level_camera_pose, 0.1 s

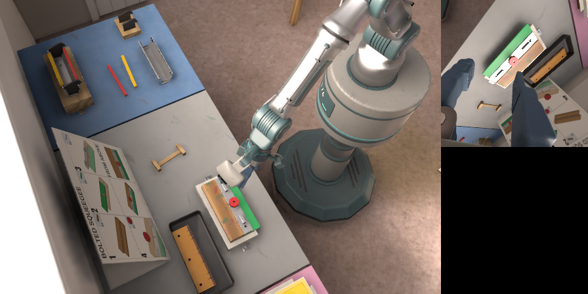R 70 1103 472, -27 93 -24, -51 -35 -78, 70. Base. Camera 2111, 1 88 47, 100 -1 0
R518776368473593476449465422070 B500500500

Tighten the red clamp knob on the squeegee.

R519773370467590470459458419070
